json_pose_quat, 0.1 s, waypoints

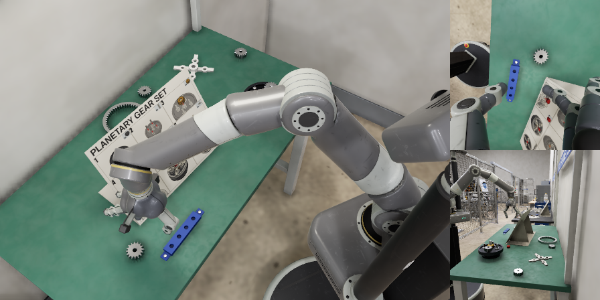R 348 537 157, 0 -1 -100, 76 65 -1, 71, tips 0 -48 176, 30 122 159, 0 46 179, -30 122 159. Base. Camera -195 558 1199, 53 -23 -82, -41 -91 -1
{"arm": {"position": [0.348, 0.537, 0.157], "rotation": [0.002, 0.420, 0.908, -0.004], "gripper": 0.071, "thumb": [0.000, -0.048, 0.176], "index": [0.030, 0.122, 0.159], "middle": [0.000, 0.046, 0.179], "ring": [-0.030, 0.122, 0.159]}, "base": [0.000, 0.000, 0.000]}

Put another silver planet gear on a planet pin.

{"arm": {"position": [0.347, 0.560, 0.140], "rotation": [0.001, 0.441, 0.897, 0.002], "thumb": [0.000, -0.047, 0.176], "index": [0.030, 0.126, 0.155], "middle": [0.000, 0.047, 0.179], "ring": [-0.030, 0.125, 0.157]}}
